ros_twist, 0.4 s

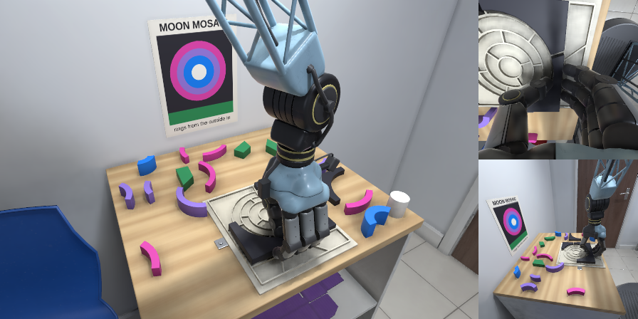R 502 8 40, -4 1 -100, -98 -18 4, 15, tips 0 -23 176, 30 16 178, 0 16 178, -30 16 178. Base. Camera 161 209 470, 80 -25 -55, -30 -95 -1

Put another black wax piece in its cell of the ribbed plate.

twist: {linear: {x: 0.000, y: 0.001, z: -0.016}, angular: {x: 0.00, y: 0.00, z: 0.00}}
gripper: {position: 0.001}
thumb: {thumb_x: 0.000, thumb_y: 0.000, thumb_z: 0.000}
index: {index_x: 0.000, index_y: 0.000, index_z: 0.000}
middle: {middle_x: 0.000, middle_y: 0.000, middle_z: 0.000}
ring: {ring_x: 0.000, ring_y: -0.005, ring_z: -0.003}
cmd_vel: {linear: {x: 0.000, y: 0.000}, angular: {z: 0.000}}
